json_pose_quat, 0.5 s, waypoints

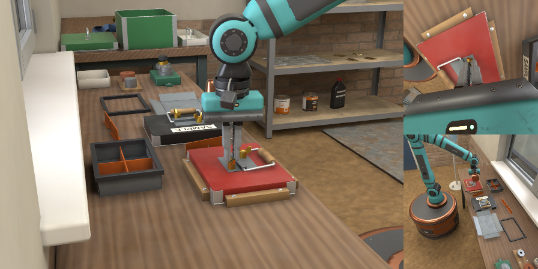R 444 -268 62, 0 0 -100, 87 -49 0, 6. Camera 990 430 421, -53 -78 -34, -82 57 -1
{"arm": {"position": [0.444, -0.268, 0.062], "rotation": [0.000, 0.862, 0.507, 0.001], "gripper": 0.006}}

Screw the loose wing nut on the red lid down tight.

{"arm": {"rotation": [0.000, 0.866, 0.499, 0.001], "gripper": 0.024}}
